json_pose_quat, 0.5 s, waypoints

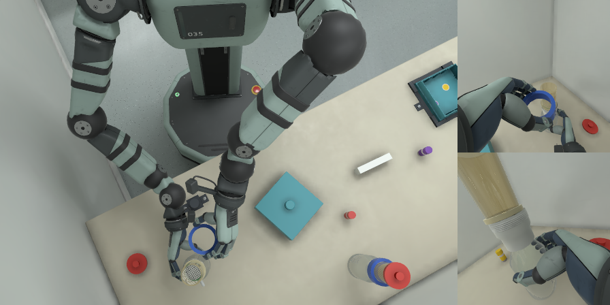R 656 -83 861, 67 66 -35, 70 -72 -1, 64, tips 13 1 104, 18 77 105, 3 78 105, -10 77 102. L 579 -46 1062, 24 -61 -76, -93 -37 0, 59, tips 13 -6 104, 18 -77 106, 3 -78 105, -10 -74 102. Base. Camera 572 4 1906, -21 2 -98, 6 100 1
{"right": {"position": [0.656, -0.083, 0.861], "rotation": [0.218, -0.762, -0.308, -0.527], "gripper": 0.064, "thumb": [0.013, 0.001, 0.104], "index": [0.018, 0.077, 0.105], "middle": [0.003, 0.078, 0.105], "ring": [-0.010, 0.077, 0.102]}, "left": {"position": [0.579, -0.046, 1.062], "rotation": [0.195, 0.774, -0.527, 0.290], "gripper": 0.059, "thumb": [0.013, -0.006, 0.104], "index": [0.018, -0.077, 0.106], "middle": [0.003, -0.078, 0.105], "ring": [-0.010, -0.074, 0.102]}, "base": [0.000, 0.000, 0.000]}

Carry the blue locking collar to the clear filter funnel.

{"right": {"position": [0.627, -0.092, 0.861], "rotation": [0.224, -0.759, -0.312, -0.526], "gripper": 0.049, "thumb": [0.013, 0.025, 0.103], "index": [0.017, 0.065, 0.106], "middle": [0.003, 0.073, 0.105], "ring": [-0.010, 0.074, 0.102]}, "left": {"gripper": 0.044, "thumb": [0.013, -0.026, 0.102], "index": [0.017, -0.069, 0.107], "middle": [0.004, -0.069, 0.104], "ring": [-0.010, -0.072, 0.101]}, "base": [0.030, 0.016, -0.012]}
